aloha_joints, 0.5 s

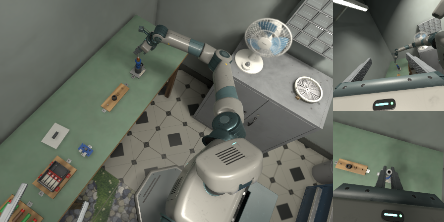R joints 49 64 -45 87 -112 65 9, 713 -537 1015, 51 6 -86, 12 -99 0, 15. L joints 49 66 14 126 -47 64 -22, 383 259 1531, 30 -95 -7, -91 -26 -32, 128. Torso joints 820. Base. Camera 218 177 2094, 11 -40 -91, -84 -53 13
[0.860, 1.145, 0.243, 2.204, -0.817, 1.122, -0.376, 1.00, 0.855, 1.110, -0.785, 1.516, -1.959, 1.132, 0.161, 0.12, 0.820, 0.000, 0.000, 0.000]

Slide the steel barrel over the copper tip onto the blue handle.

[0.860, 1.145, 0.243, 2.204, -0.817, 1.122, -0.376, 1.00, 0.833, 1.103, -0.790, 1.508, -1.970, 1.106, 0.161, 0.00, 0.820, 0.000, 0.000, 0.000]
